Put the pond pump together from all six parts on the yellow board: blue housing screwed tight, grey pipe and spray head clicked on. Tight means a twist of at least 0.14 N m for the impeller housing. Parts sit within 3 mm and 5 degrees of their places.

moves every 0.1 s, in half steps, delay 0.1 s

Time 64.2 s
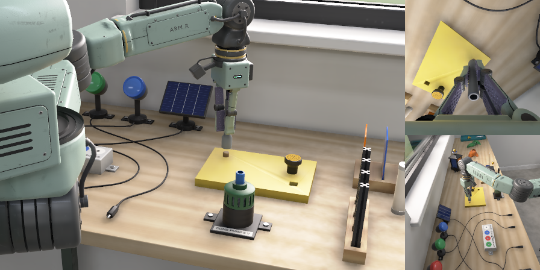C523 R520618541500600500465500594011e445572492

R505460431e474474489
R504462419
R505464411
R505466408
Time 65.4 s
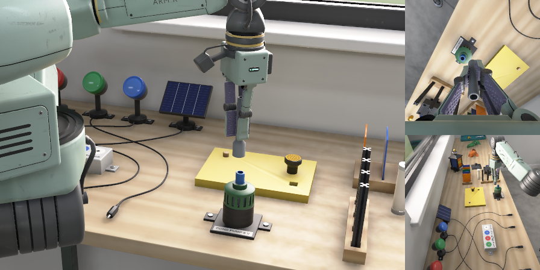C523 R522598487500600501465499594011e434556486

R503508468
R501516484
R500518497
hold
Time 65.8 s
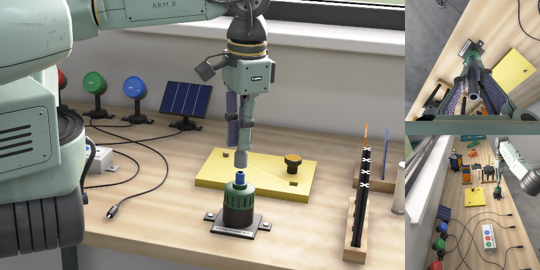C523 R523601481500600500465500594011e434556486

hold
hold
R502504499
R502508499
R500510500
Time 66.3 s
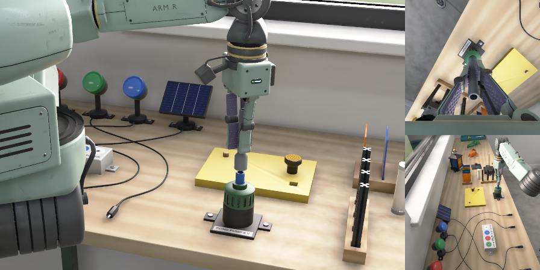C523 R523602481500600500465500594011e435557486

R500510500
R500510500
R500510500
R500510500
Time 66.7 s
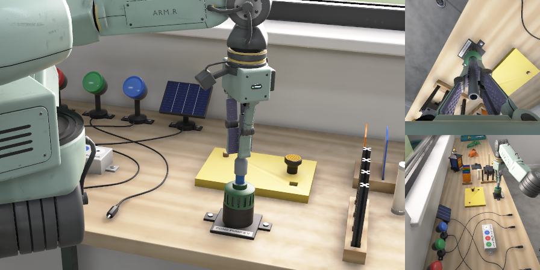C523 R523604481500600500465500594011e434558486

R502510499
R502508499
R500506500
hold
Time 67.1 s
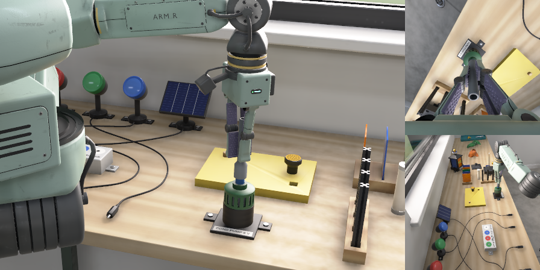C523 R523606481500600500465500594011e434558487

hold
hold
R502508499
R500518497e497500500
R500522497
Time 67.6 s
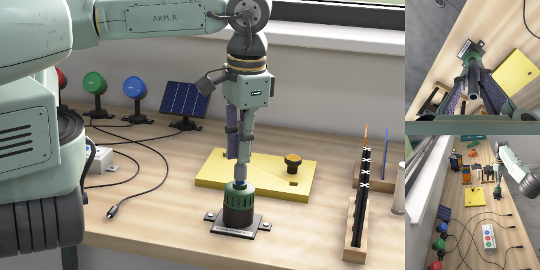C523 R523607481500600500465500594011e434559487

R500520500
R500528500
R500536500
hold
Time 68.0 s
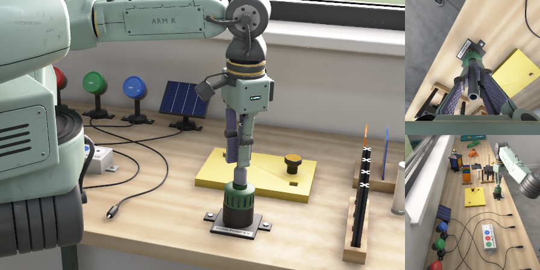C523 R523608481500600501465499594011e434559487

R502536499
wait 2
R502526499
R502516499
R502510499
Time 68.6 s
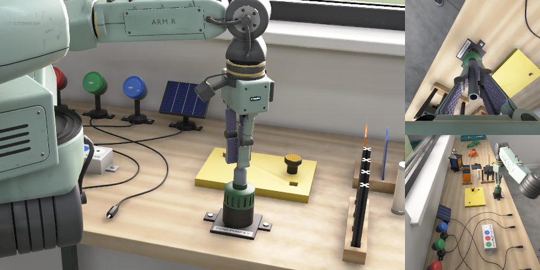C523 R523608481500600501465499594011e434559487

R502504499
R502500499
R502496499
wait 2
R500496497499502498510
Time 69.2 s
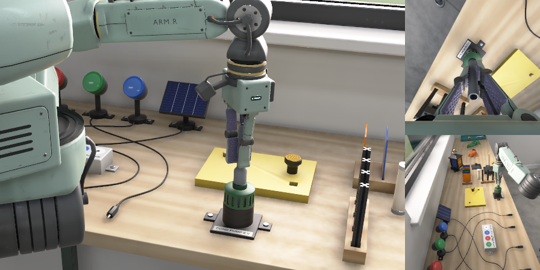C523 R523608481500600500465499594011e434559487

hold
hold
hold
hold
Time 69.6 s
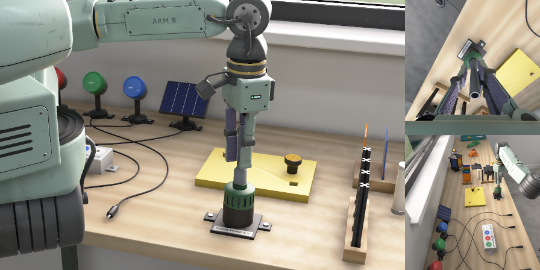C523 R523608480500600500466500594021e434559487

hold
R500492500500500500527
R500478500
R500454500e506474491
R500430500e508464487
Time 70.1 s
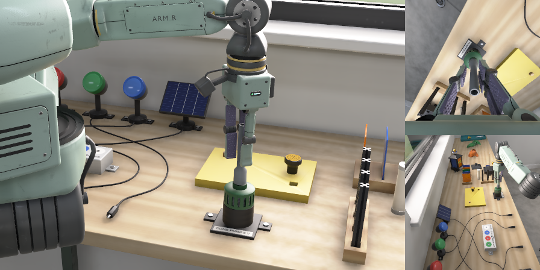C523 R523605481500600500466500594029e434559487

R504422505e513464488
R507430512e518470491
R515444524e524476495
R523464533
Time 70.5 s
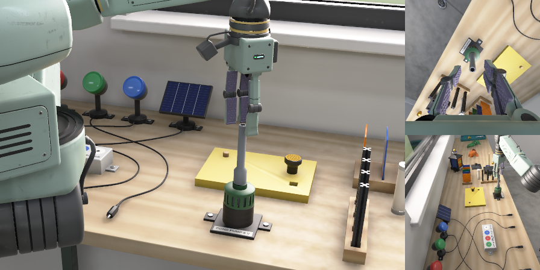C523 R524590482500600500466500594048e436551484

R532486546
R542504561
R549524571e551516514
R551540574e551520514
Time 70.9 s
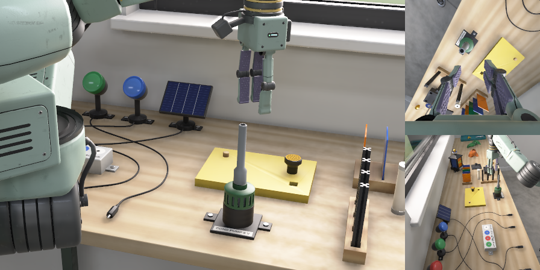C523 R531585492500600499466501594048e445551485

R549552571e549528515
R546558568e548530514
R545564566
R543568563
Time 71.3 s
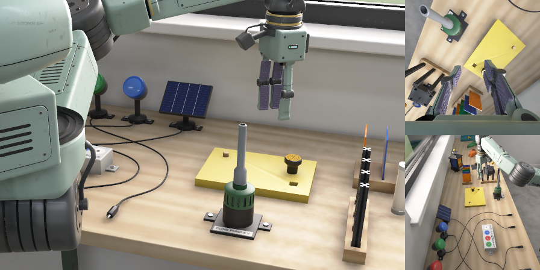C523 R541595507500600499466501594048e456556488

R539572558
R535574553
R529570541e532532506
R520562530e521526504
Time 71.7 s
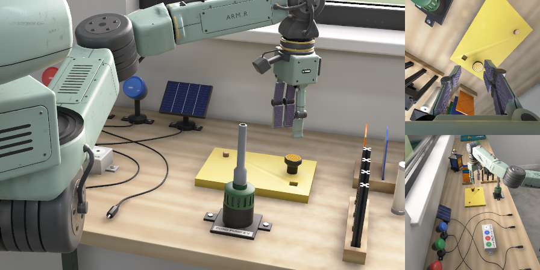C523 R550610520500600499466501594048e467566491

R512548519e511522504
R507536510
R502522503
R500510500
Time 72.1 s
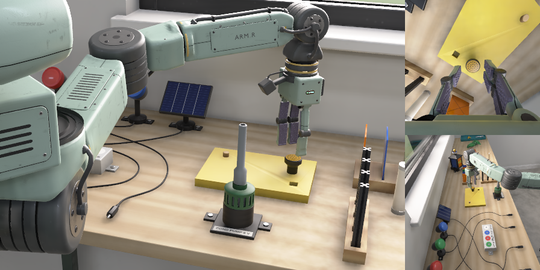C523 R553621524500600500466500594048e470570491

hold
hold
R501508502
R501518502
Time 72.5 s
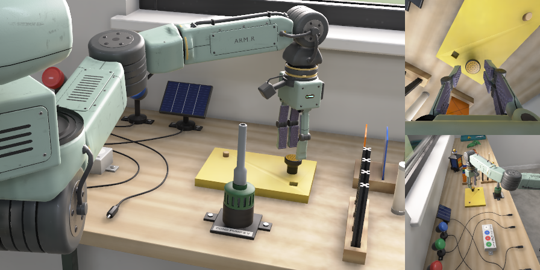C523 R553623524500600500466500594048e470571492

R500526500
R500528500
R500524500
R500516500
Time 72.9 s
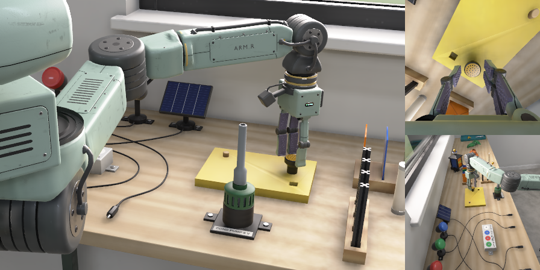C523 R554627525500600500466500594048e470574492

R500510500
R500506500
hold
hold
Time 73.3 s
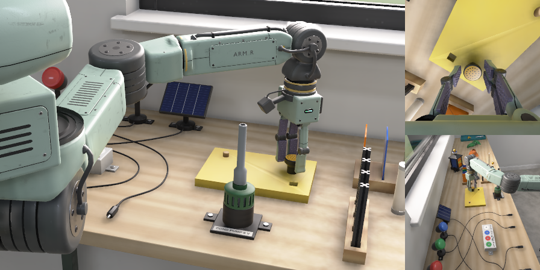C523 R554630525500600500466500594048e469575492

hold
R500500500500500500476
hold
hold
hold
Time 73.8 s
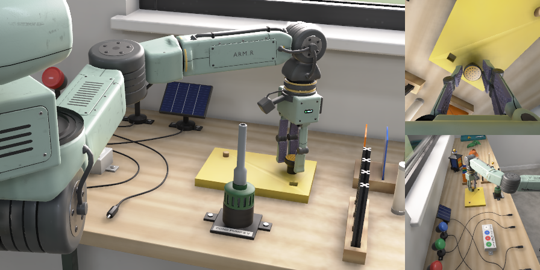C523 R554630525500600500466500594038e469575492

hold
hold
hold
hold
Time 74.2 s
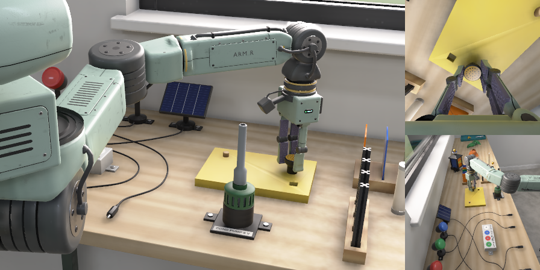C523 R554630525500600500466500594033e469575492

hold
hold
R499492498
R498478497
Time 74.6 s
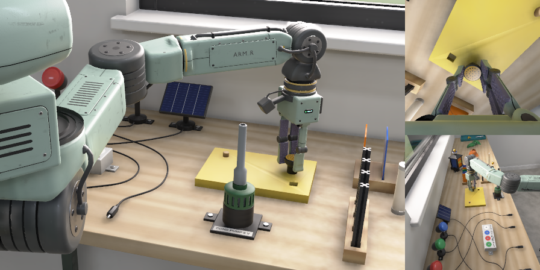C523 R554630525500600500466500594033e469575492

R490460487e490472497
R481440475
R473428461
R468424451
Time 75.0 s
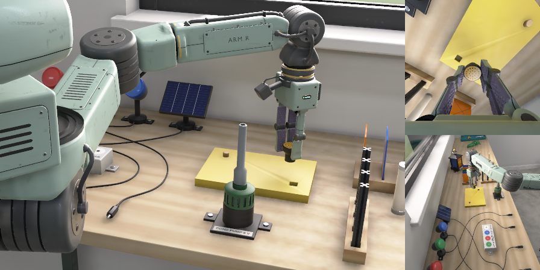C523 R551620521500600501466500594033e466570492

R465428447e460456490
R460428445e458454487
R459428443e460458487
R460430440e462462486
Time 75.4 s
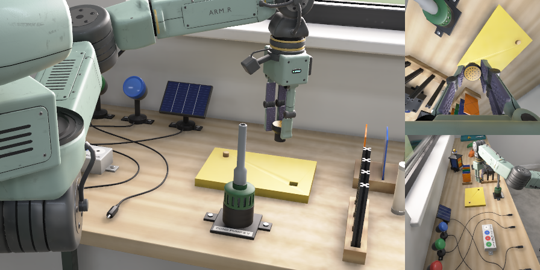C523 R543604509501600501466499594033e457561490

R460432440e462464483
R457434437e462466483
R458438439e464468482
R458444439e465468481
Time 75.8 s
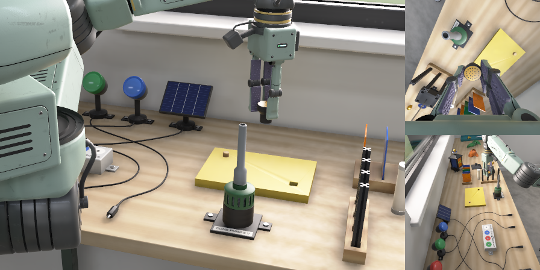C523 R533589496501600501466499594033e448553487

R461454442e470476483
R464466449e472482486
R473484461e477490490
R481502472
